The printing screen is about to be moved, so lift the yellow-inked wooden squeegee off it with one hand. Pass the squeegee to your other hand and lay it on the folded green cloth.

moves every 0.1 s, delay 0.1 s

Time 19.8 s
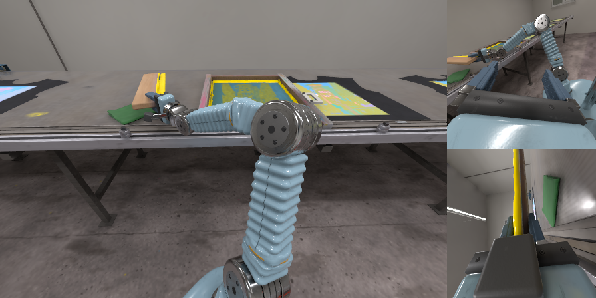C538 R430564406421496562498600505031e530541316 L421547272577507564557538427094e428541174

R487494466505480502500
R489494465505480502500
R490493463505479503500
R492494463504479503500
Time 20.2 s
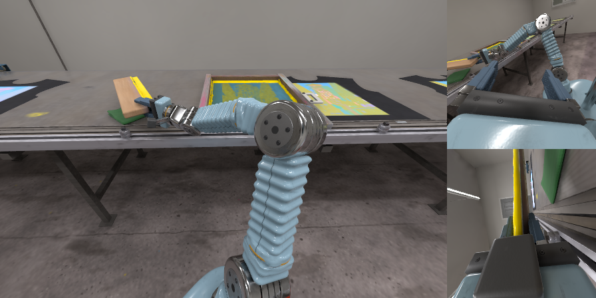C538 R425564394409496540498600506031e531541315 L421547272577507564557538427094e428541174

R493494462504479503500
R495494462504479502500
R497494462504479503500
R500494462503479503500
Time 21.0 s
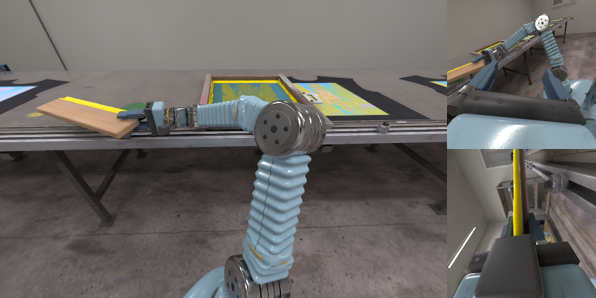C538 R423565364402500481499600505031e531541317 L421547272577507564557538427094e428541174

R512495463500479503500
R515495464500479503500
R517495465499479504500 L500499499499500500500
R520495465498479504500 L495500500496501500500
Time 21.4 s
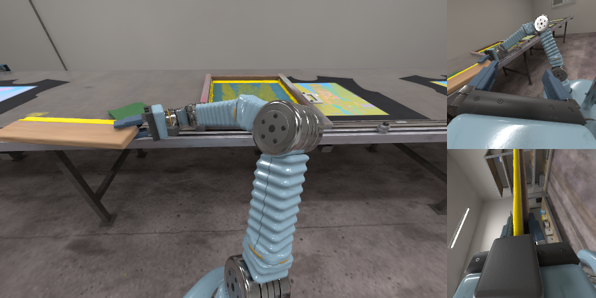C538 R428565350411502454500600505031e530542318 L421547272577507564557538427094e428541174

R522495466498479504500 L488501502492502499500
R525495468497480503500 L480503503486503499500
R528495469496480504500 L476504503482503500500
R531495470496479504500 L474504503480501502500
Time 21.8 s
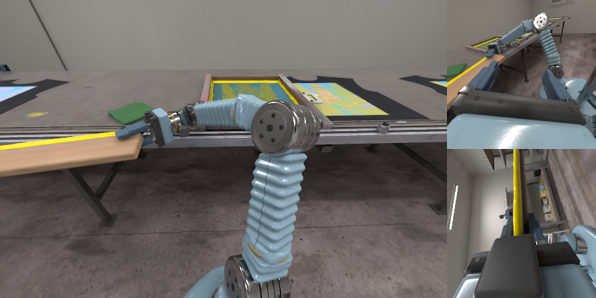C538 R437565337427502431501600502031e530542319 L415548273579515560555527421094e425539183

R533495471495479504500 L474505504480500503500
R536495473495480503500 L474505506480498505500
R536495476494481503500 L475505508481498505500
R531495481495484504500 L477504511486500505500
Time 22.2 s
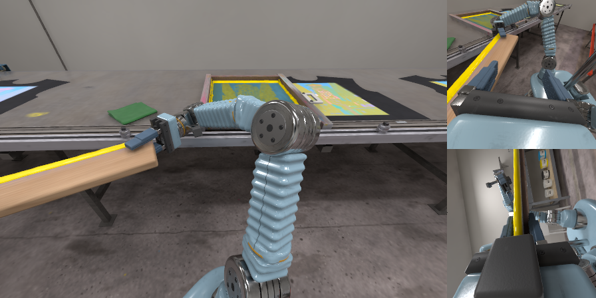C538 R450565326449500414503600498031e530542319 L404550275577535554555507417094e421538196

R522495486495489504500 L480504513492502503500
R512495493496494504500 L488502510497502502500
hold
R502495499
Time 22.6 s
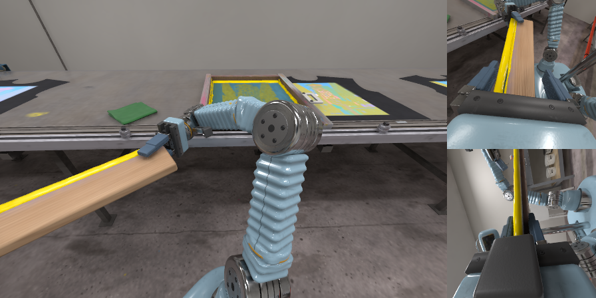C538 R458565322461498408503600496031e531542318 L397552280576543548554500416094e418538206

R501496499496501505500
R501496499496500506500
R500497499496500506500
hold
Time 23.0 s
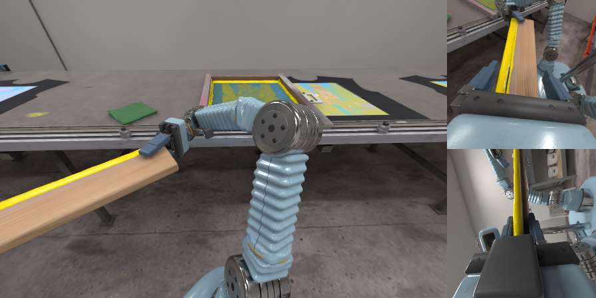C538 R458565322461495408500600494031e530542319 L398552280576543548554500416094e418538206

R500497499497500504500
hold
R501496500497500504500
R501496499
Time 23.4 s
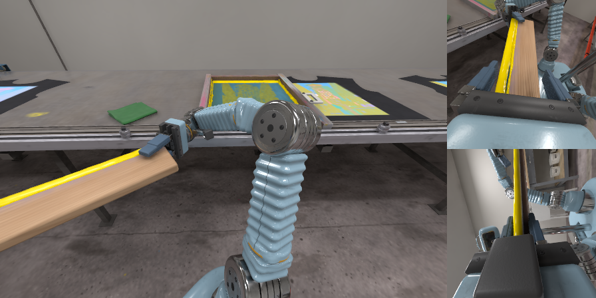C538 R457565322461493408498600494031e530542319 L398552280576543549554500416094e418538206

hold
L501498498
hold
R500497499497500503500
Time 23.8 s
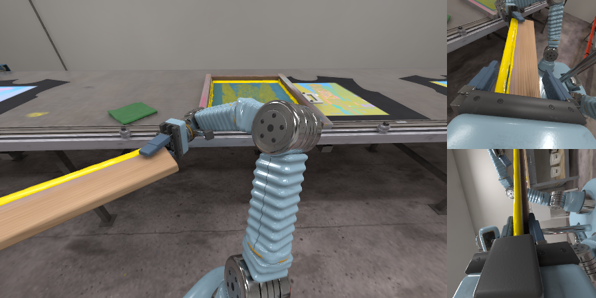C538 R458565322461493408498600494031e530542319 L398552279576543549554500416094e418538205

L501498500
hold
hold
L505503498500499500500
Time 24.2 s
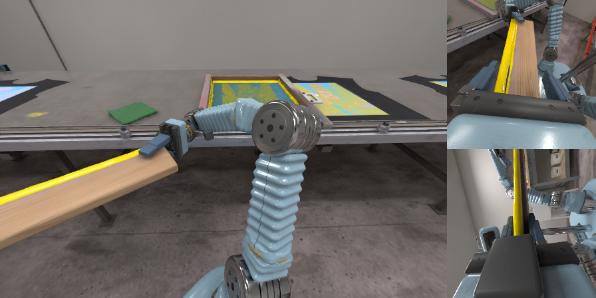C538 R457565322461493408497600493031e530542319 L398551280576543549554500416094e418538205

L512509497500498500500
R501496499 L517515497499497500500
L517517499499497500500
L515517502
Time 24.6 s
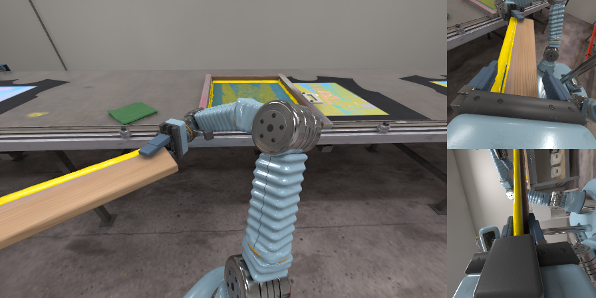C538 R458565322461493408497600493031e530542319 L402556279575543550556500417094e421538199

L512514504
L508510503
hold
hold
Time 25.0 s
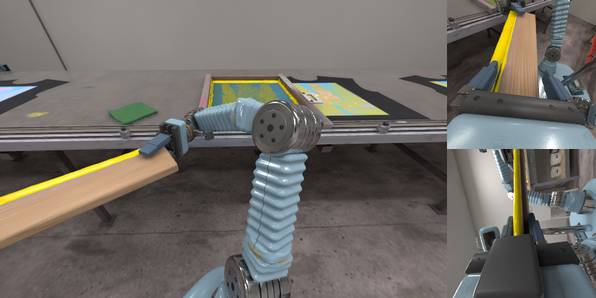C538 R457565322461493408497600493031e530542319 L406562280574543551557499418094e422537196

L500498499500499500460
L500498500500499500460
L501498499500500500460
L501499499500500500490
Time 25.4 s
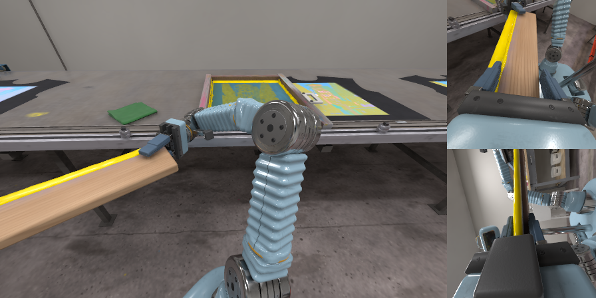C538 R457565322461492408497600493031e530542319 L406562281574543551557499418082e422537196

L501499499500500500490
L501499499500500500490
hold
hold
hold
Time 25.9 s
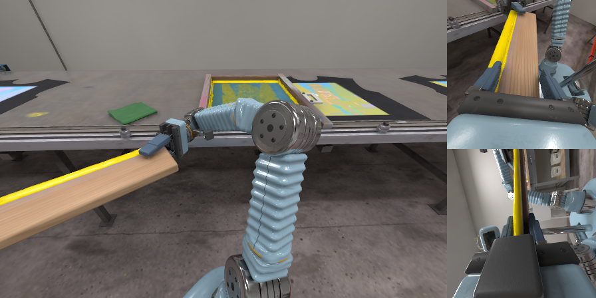C538 R458565322461493408497600493031e530542319 L406562280574543552557499418082e422537196

hold
R500498499500500501523
hold
hold
R501498500
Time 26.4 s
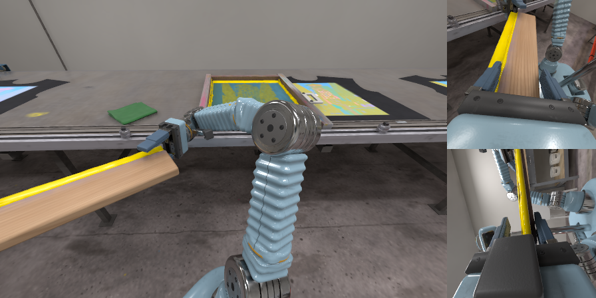C538 R457565322461493408497600494054e530542319 L406562280574544551557499418082e422537196

R502498501499501500522
R506499506500504500500 L500497499
R511500513500508500500 L500496502
R518500521501514500500 L500495512502499498500
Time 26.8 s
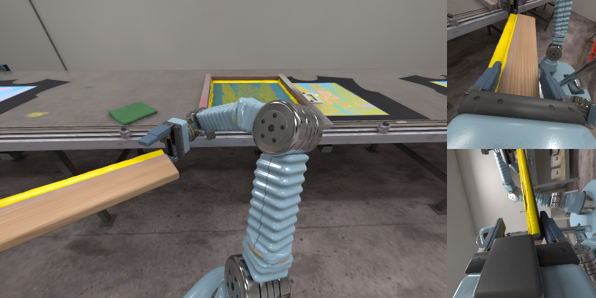C538 R459565324457492410497600493076e532542318 L406562281573545551557499418082e422537196

R522501526501518499500 L499495526502496498500
R525500524504519497500 L498496542502492498500
R526500520506518494500 L497497554502488498500
R525500513508516492500 L497498560502487498500
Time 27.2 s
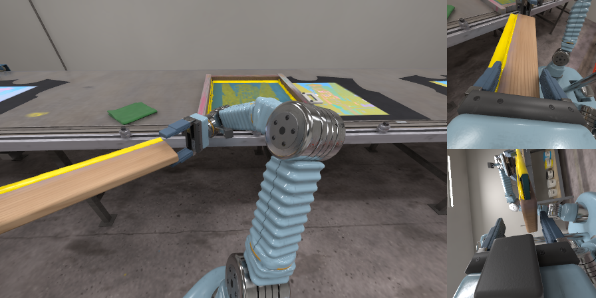C538 R468565334436498423499600498076e536539309 L405562296568545558566499424082e421537203

R524500509509515490500 L496498562503486498500
R523499507510515490500 L496498563503486499500
R522499506510514490500 L496498562502486499500
R519499505508511492500 L496498563502486498500e503504539
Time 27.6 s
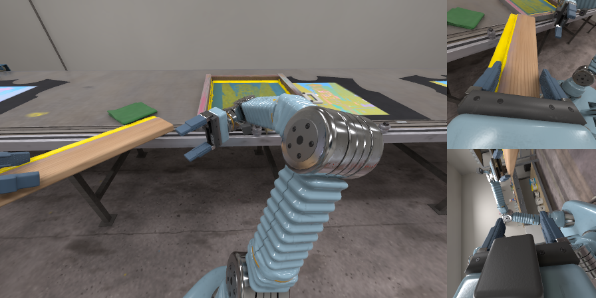C538 R478566337422516439513599510076e539536297 L403562321554545571579500439082e421538215

R514499504506508494500 L495498563503486498500e505506541
R507499502e496498492 L495498563503486499500
L495497562503486499500
R500498499500500500500 L495498562503486499500
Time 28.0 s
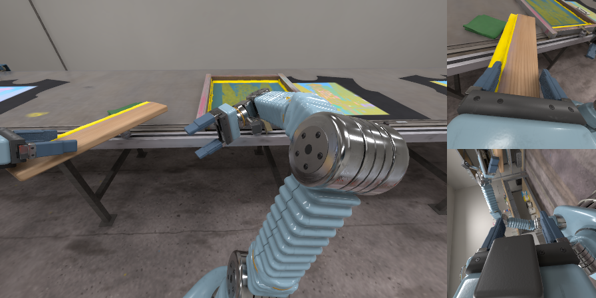C538 R481566339419524446520597513076e538535292 L401563346539545581590500456082e423540232

L495497562503486499500
L495497561503486499500
L493497561503486499500
L493498561504486499500
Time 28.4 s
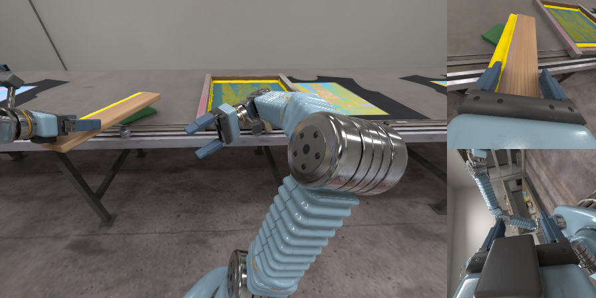C538 R481566338419524446520597513076e538535292 L399564370522545587597500476082e427548250

L494500560504487499500
L495508552504490499500
L495517542503494500500
L494523531503497500500
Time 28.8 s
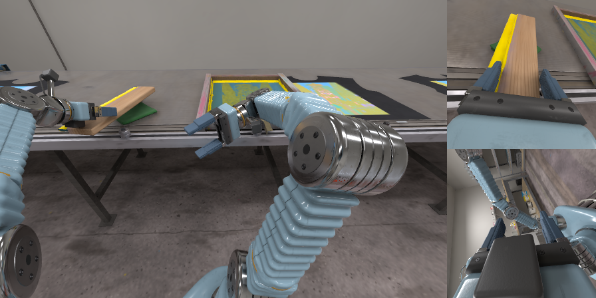C538 R481566338419524446520597513076e538535292 L398569391509544589599500490082e426565269

L495525523
L497520512
L499513504
L500507498
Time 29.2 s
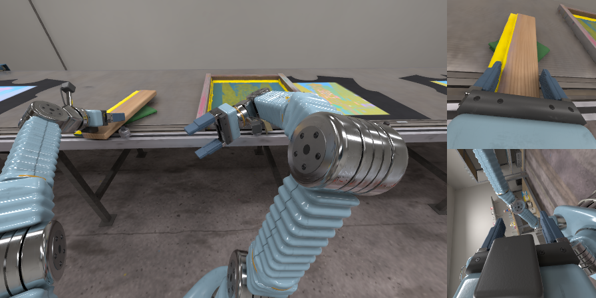C538 R481566338419524446520597513076e538535292 L396577397508541591600500491082e425571273

L500503498
R500499499
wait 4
R499498498
R498498498
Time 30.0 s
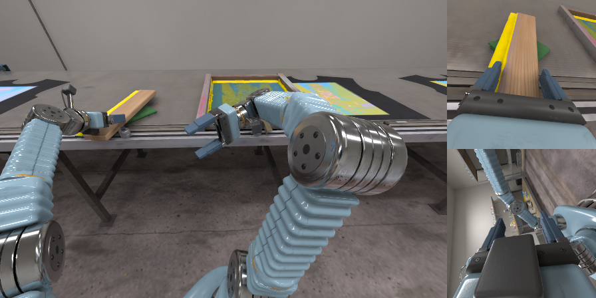C538 R481566338419524446520597513076e538535292 L396578398508541591600500491082e425571273

hold
hold
hold
L500503498499500500512
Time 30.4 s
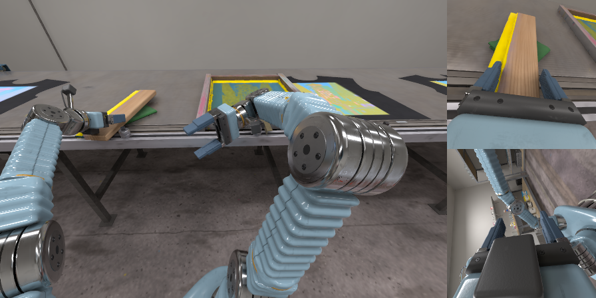C538 R481566338419524446520597513076e538535292 L396578398508541591600500491082e425571273

hold
hold
hold
L500496497
L499489494
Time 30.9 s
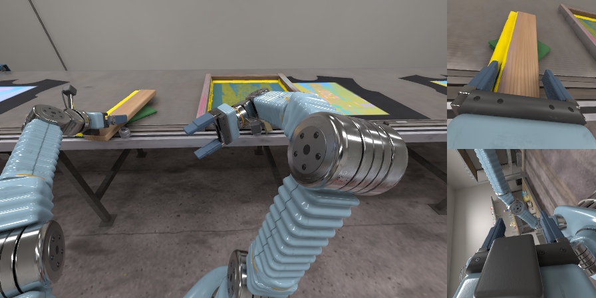C538 R481566338419524446520597513076e538535292 L396578397508542591600500491094e425570273

L499480488
L499472483
L499469475
L498468468
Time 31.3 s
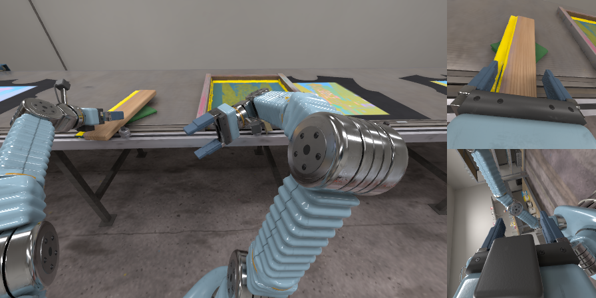C538 R481566338419524446520597513076e538535292 L396571393508542591600500491094e426564269

L497469463
L496470463
L496474467e506478476
L498479473
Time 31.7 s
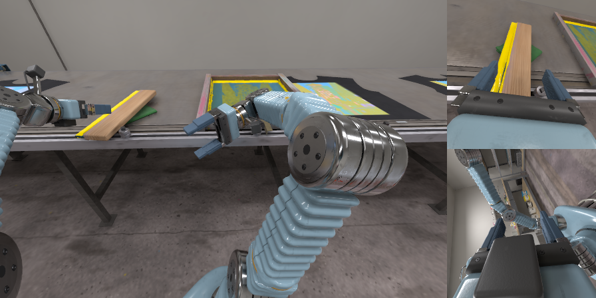C538 R481566338419524446520597513076e538535292 L395559380508542591600500491094e428552257

L499486482
hold
hold
hold
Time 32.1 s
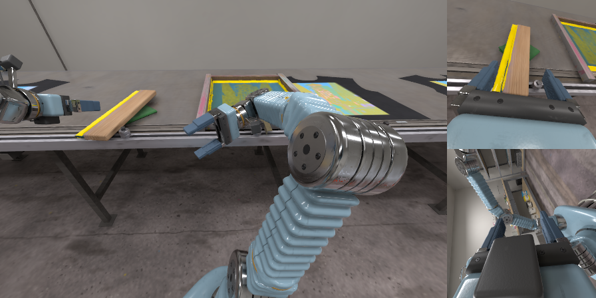C538 R481566338419524446520597513076e538535292 L394555374508542590600500491094e429550254

hold
hold
hold
hold
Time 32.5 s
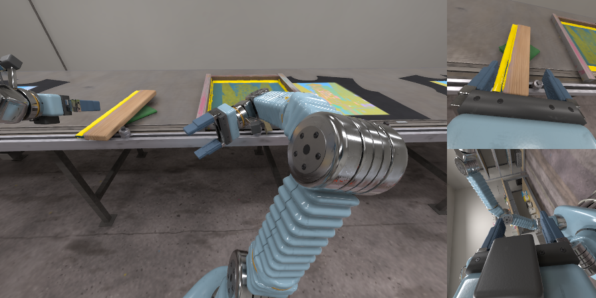C538 R481566338419524446520597513076e538535292 L394555374508542590600500491094e429550254

hold
hold
hold
